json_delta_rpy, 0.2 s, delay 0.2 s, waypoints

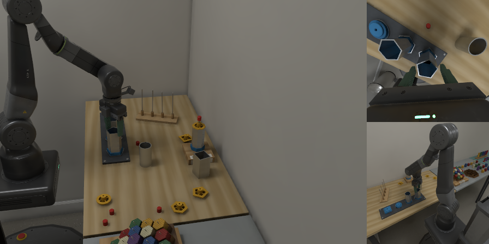R 403 57 922, -1 0 -100, 60 -80 -1, 63. Base. Camera 391 -1177 1672, 20 84 -50, 98 -21 4

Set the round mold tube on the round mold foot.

{"arm": {"position": {"x": 31.1, "y": -23.1, "z": 26.6}, "rotation": {"roll": 0.1, "pitch": -0.3, "yaw": -0.4}}, "base": {"forward": -0.3, "left": -0.2, "turn_left": 0.0}}
